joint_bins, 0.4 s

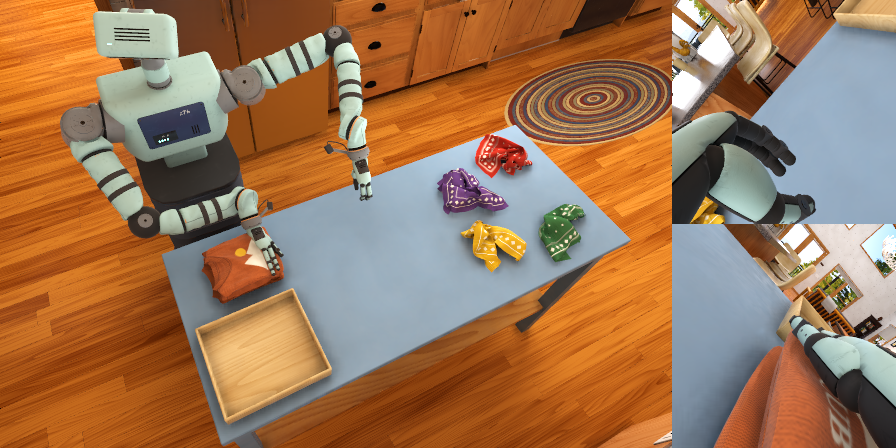R joints 64 2 -83 83 38 -110 133, 441 126 853, 29 0 -96, 96 0 29, 26, tips 47 87 62, 22 121 81, 4 131 84. L joints 59 110 -70 117 89 -41 46, 435 445 1022, 1 0 -100, -100 0 -1, 30, tips 12 -18 105, 18 -61 105, 3 -60 105. Torso joints 284. Base. Camera 1167 -17 2098, -50 26 -82, 43 90 3

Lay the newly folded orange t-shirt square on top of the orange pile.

128 129 133 134 131 123 127 70 128 128 128 128 128 128 128 127 127 128 128 128 129 128 128 128 95 128 128 128 128 128 128 128 128 128 128 128 128 128
